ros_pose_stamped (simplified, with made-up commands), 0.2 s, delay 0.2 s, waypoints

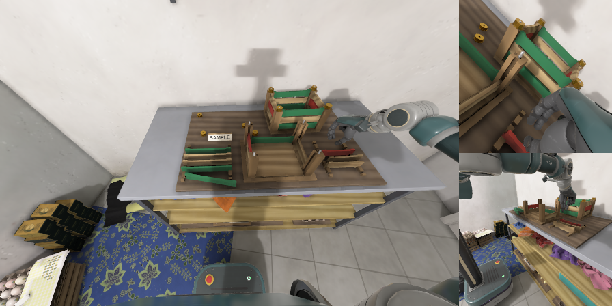R 538 -445 920, 4 1 -100, 97 22 4, 15, tips 15 32 124, 24 62 125, 7 62 125, -10 40 66, -21 39 60. Base. Camera 128 -31 1358, 63 0 -77, -2 -100 -2
pose: {position: {x: 0.5380, y: -0.4446, z: 0.9198}, orientation: {x: 0.625, y: 0.781, z: 0.015, w: 0.013}}
gripper: {position: 0.0151}
thumb: {thumb_x: 0.0149, thumb_y: 0.0317, thumb_z: 0.1243}
index: {index_x: 0.0236, index_y: 0.0617, index_z: 0.1251}
middle: {middle_x: 0.0067, middle_y: 0.0618, middle_z: 0.1252}
ring: {ring_x: -0.0099, ring_y: 0.0400, ring_z: 0.0657}
little: {little_x: -0.0211, little_y: 0.0387, little_z: 0.0597}
base: {forward: 0.0000, left: 0.0000, turn_left: 0.000}

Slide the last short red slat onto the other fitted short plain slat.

pose: {position: {x: 0.5397, y: -0.4834, z: 0.8787}, orientation: {x: 0.701, y: 0.713, z: 0.015, w: 0.020}}
gripper: {position: 0.0152}
thumb: {thumb_x: 0.0149, thumb_y: 0.0312, thumb_z: 0.1245}
index: {index_x: 0.0236, index_y: 0.0612, index_z: 0.1253}
middle: {middle_x: 0.0067, middle_y: 0.0606, middle_z: 0.1253}
ring: {ring_x: -0.0099, ring_y: 0.0401, ring_z: 0.0657}
little: {little_x: -0.0216, little_y: 0.0396, little_z: 0.0589}
base: {forward: 0.0010, left: -0.0002, turn_left: 0.000}
